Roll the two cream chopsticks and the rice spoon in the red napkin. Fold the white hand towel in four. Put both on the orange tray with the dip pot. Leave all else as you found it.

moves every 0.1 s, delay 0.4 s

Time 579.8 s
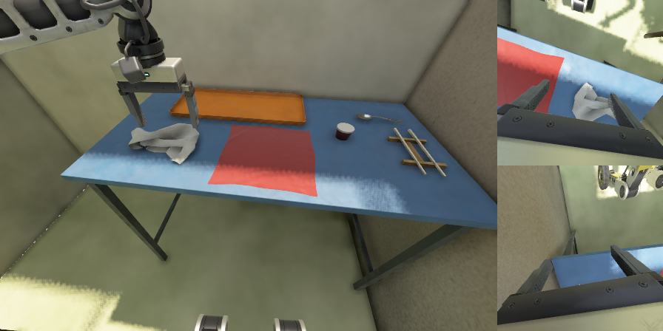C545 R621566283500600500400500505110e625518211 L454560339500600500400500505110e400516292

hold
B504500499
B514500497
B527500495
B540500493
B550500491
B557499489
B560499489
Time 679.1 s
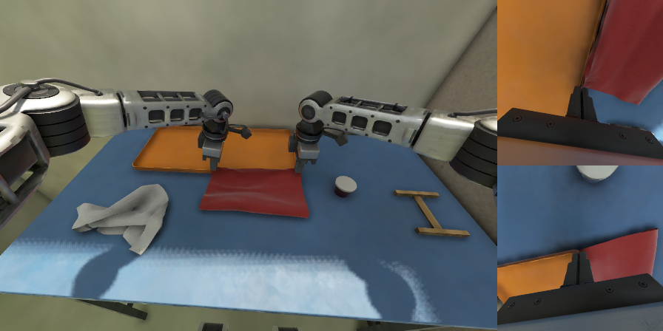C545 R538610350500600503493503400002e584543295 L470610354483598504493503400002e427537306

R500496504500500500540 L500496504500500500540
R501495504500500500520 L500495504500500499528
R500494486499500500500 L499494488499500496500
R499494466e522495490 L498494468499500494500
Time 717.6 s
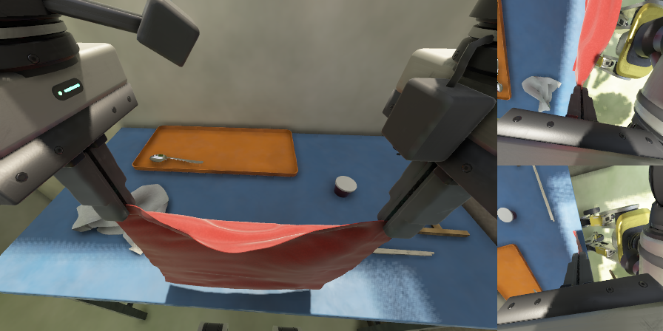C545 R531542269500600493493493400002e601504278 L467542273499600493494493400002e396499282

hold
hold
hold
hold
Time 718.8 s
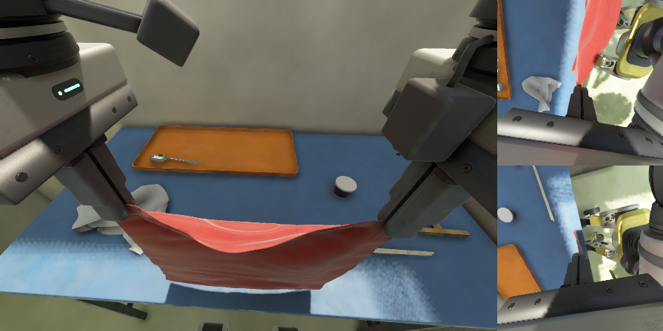C545 R531542269500600493493493400002e601504278 L467542273499600493494493400002e396499282

R503495541502500500500 L504498541e505503507
R504494548502500500500e499503503 L504497548502500500500
R505494552502500500500e498496500 L504497551503500500500
R505494552503500500500e495490499 L505497553503500500500
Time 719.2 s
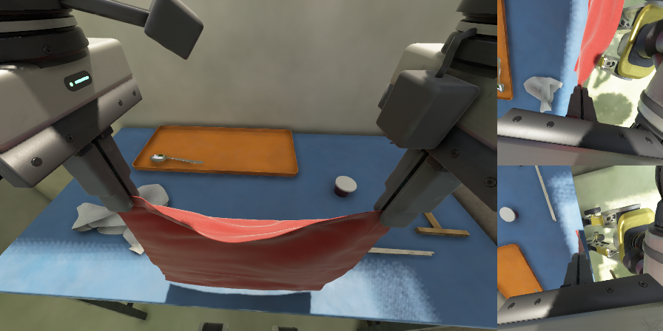C545 R532541273500600493493493400002e601504278 L467542277499600493493493400002e396500282

R505494552503500500500e492491502 L505497553503500500500
R504494553503500500500e489489504 L505496552
R504496552503500500500e486492507 L504497551503500500500
R504497551503500500500e484498511 L504499551
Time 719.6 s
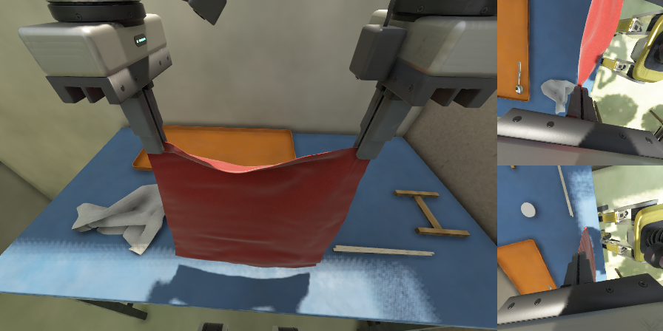C545 R534539297500600496493496400002e600504279 L469540301499600496494496400002e401502288

R504499548e483502513 L505501548
R503501546e481502514 L504502545
R503502544 L504503543
R502504542 L504505542
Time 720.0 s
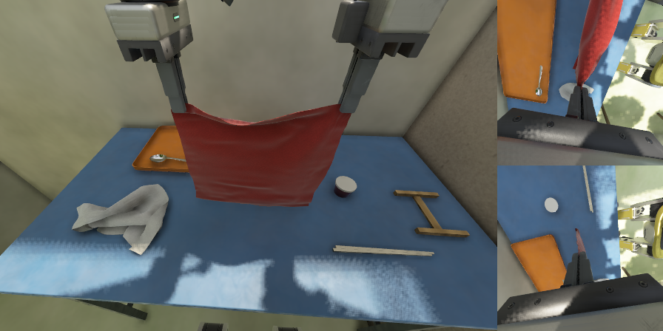C545 R536537317500600498493498400002e596501281 L471539321499600499494499400002e407503292

R502509536 L503511536
R502515525 L502516526
R500520499 L501519500
R498522475e523506491 L500522476
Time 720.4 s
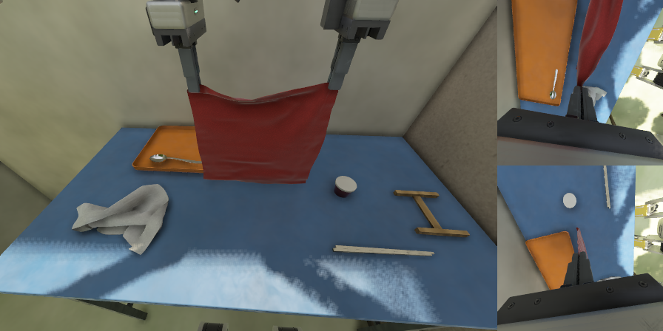C545 R538538339500600499493499400002e585503289 L473541343499600499494499400002e420505299

R497524463 L498524464
R497527461500500500500 L498527462
R498532461 L498530464
R498534461 L497533464
